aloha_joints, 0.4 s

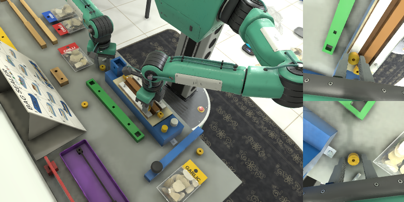R joints 77 38 -90 119 78 -88 -140, 471 -118 24, 0 0 -100, 65 -76 0, 36. L joints 107 44 -112 114 98 -77 167, 525 196 105, -1 0 -100, -98 -19 1, 23. Torso joints 535. Base. Camera 966 497 854, -50 -33 -80, -68 72 13
[1.864, 0.776, -1.951, 1.983, 1.702, -1.335, 2.908, 0.21, 1.352, 0.663, -1.568, 2.072, 1.355, -1.539, -2.437, 0.33, 0.535, 0.000, 0.000, 0.000]

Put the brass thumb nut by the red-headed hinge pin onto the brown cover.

[1.841, 0.771, -1.956, 1.981, 1.676, -1.322, 2.591, 0.00, 1.346, 0.668, -1.568, 2.071, 1.351, -1.530, -2.442, 0.00, 0.536, 0.000, 0.000, 0.000]
